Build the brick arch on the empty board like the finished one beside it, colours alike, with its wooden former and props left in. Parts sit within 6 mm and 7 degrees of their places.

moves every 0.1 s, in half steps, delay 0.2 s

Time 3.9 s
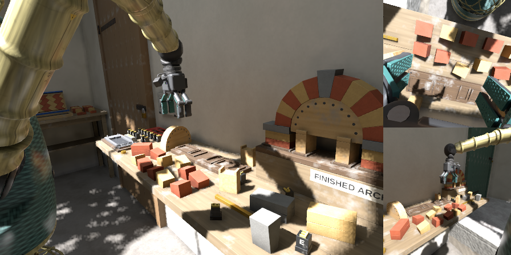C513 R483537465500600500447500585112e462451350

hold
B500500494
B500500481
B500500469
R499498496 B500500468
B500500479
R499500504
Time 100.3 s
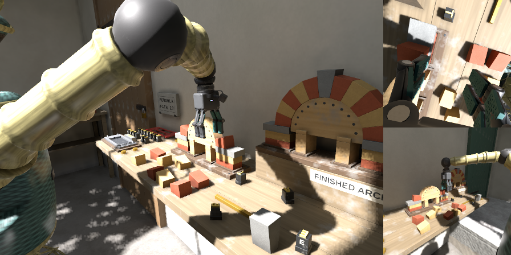C513 R507556465504600495417500444072e484482351

R403546475494504499500e492490490
R405546474494502499500e493490494
R407548474494502499500e496494501
R413546478494502499500e499494506
R423542480e500496508
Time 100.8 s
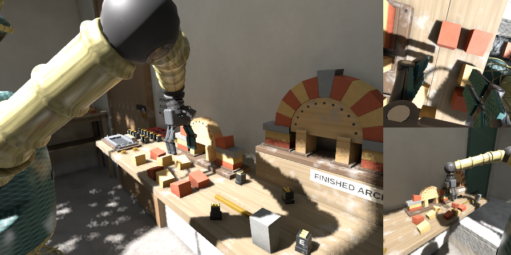C513 R481569458507599490416501446072e482479348

R442532486e501498506
R463520493e501500506
R482510498e501502504
Re502502500
hold
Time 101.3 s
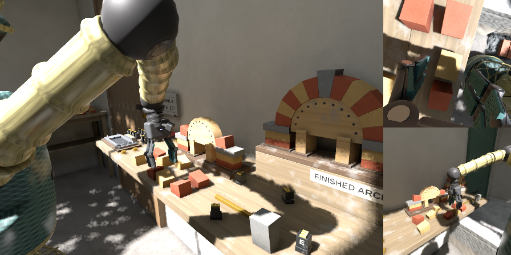C513 R467576454508599488415500447072e482478350

hold
R502520499500500500489
R505542495
R505556495e516526510
R503554497500502500500e518528510
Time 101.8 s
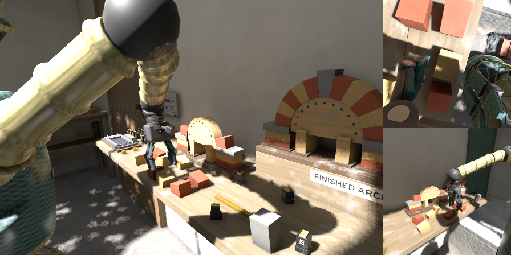C513 R468581454508599488415500447060e483480351

R500542498
R499528498
R499512498
R500504500
hold
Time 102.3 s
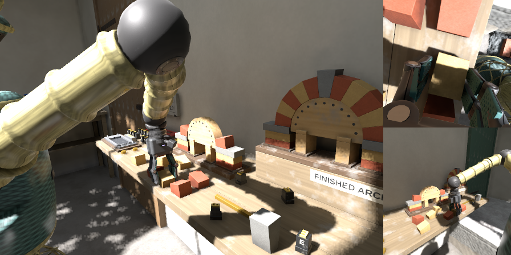C513 R468591453507599488415500448061e486484353

R500500502500500500475
hold
hold
hold
hold
